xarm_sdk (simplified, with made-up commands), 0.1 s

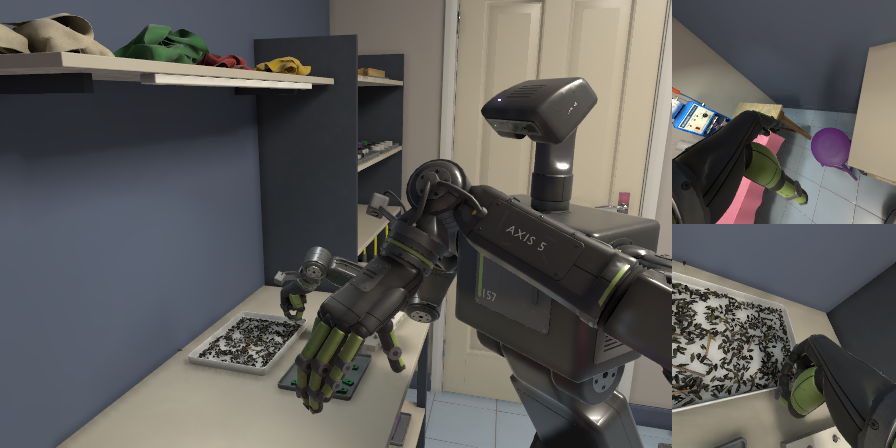R 226 -653 56, 1 0 -100, 14 -99 0, 0, tips 18 39 107, 19 53 108, 7 44 65, -10 42 58, -22 41 52. L 489 134 361, 0 0 -100, -100 0 0, 96, tips 15 12 123, 21 -106 124, 4 -106 125, -13 -107 122, -28 -104 102. Base. Camera 748 575 662, -46 -85 -24, -88 48 -1
right.set_servo_cartesian([225.9, -652.6, 56.2, 179.8, -0.4, 7.9])
right.set_gripper_position(0)
right.move_thumb(17.7, 39.1, 106.7)
right.move_index(19.2, 53.4, 108.3)
right.move_middle(6.7, 44.4, 65.3)
right.move_ring(-10.4, 41.6, 58.3)
right.move_little(-21.6, 41.0, 52.4)
left.set_servo_cartesian([488.8, 133.6, 361.3, 179.8, 0.0, -90.0])
left.set_gripper_position(850)
left.move_thumb(15.1, 12.0, 123.1)
left.move_index(21.1, -105.6, 124.2)
left.move_middle(4.0, -106.2, 125.3)
left.move_ring(-12.5, -106.9, 121.5)
left.move_little(-28.1, -104.4, 102.2)
base.move(0.0, 0.0, 0.0)

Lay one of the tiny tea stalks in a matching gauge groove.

right.set_servo_cartesian([181.3, -622.0, 55.8, 179.8, -0.5, 16.7])
right.move_thumb(17.7, 42.5, 104.8)
right.move_index(19.8, 49.7, 106.3)
right.move_middle(6.7, 44.5, 65.3)
right.move_ring(-10.5, 41.7, 58.2)
right.move_little(-21.2, 40.6, 52.6)
left.set_servo_cartesian([488.6, 133.5, 361.7, 179.9, 0.0, -90.0])
